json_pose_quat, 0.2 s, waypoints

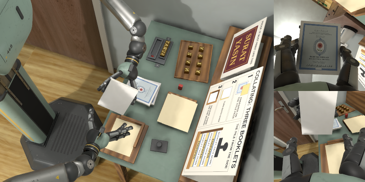R 449 -88 180, 5 95 -31, 97 -12 -21, 126, tips 0 -76 145, 23 103 129, 0 74 147, -23 103 129. L 466 15 209, -9 -99 -14, 92 -3 -38, 115, tips 0 68 145, 23 -81 144, 0 -64 147, -23 -81 144. Base. Camera 738 -511 1413, -15 42 -90, 96 27 -4
{"right": {"position": [0.449, -0.088, 0.180], "rotation": [0.448, -0.646, -0.489, -0.377], "gripper": 0.126, "thumb": [0.000, -0.076, 0.145], "index": [0.023, 0.103, 0.129], "middle": [0.000, 0.074, 0.147], "ring": [-0.023, 0.103, 0.129]}, "left": {"position": [0.466, 0.015, 0.209], "rotation": [0.337, 0.448, 0.608, -0.562], "gripper": 0.115, "thumb": [0.000, 0.068, 0.145], "index": [0.023, -0.081, 0.144], "middle": [0.000, -0.064, 0.147], "ring": [-0.023, -0.081, 0.144]}, "base": [0.000, 0.000, 0.000]}

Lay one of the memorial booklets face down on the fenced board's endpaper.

{"right": {"position": [0.448, -0.087, 0.180], "rotation": [0.451, -0.648, -0.487, -0.374], "thumb": [0.000, -0.075, 0.145], "middle": [0.000, 0.074, 0.146], "ring": [-0.023, 0.102, 0.129]}, "left": {"position": [0.464, 0.008, 0.210], "rotation": [0.370, 0.510, 0.550, -0.549], "gripper": 0.100, "thumb": [0.000, 0.045, 0.149], "middle": [0.000, -0.030, 0.149]}}
